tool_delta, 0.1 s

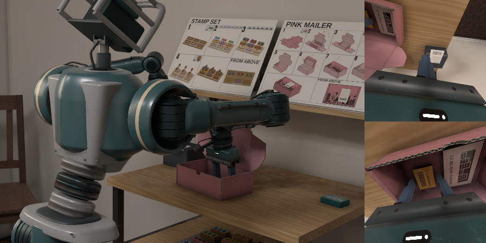R 147 534 1822, 11 99 10, -64 -1 77, 55. L -42 365 2012, 24 95 20, -64 0 77, 0. Base. Camera 567, 0 18 98, 100 -2 0

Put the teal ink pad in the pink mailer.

R501505463500500500500 L500500500500500500501 B500500500
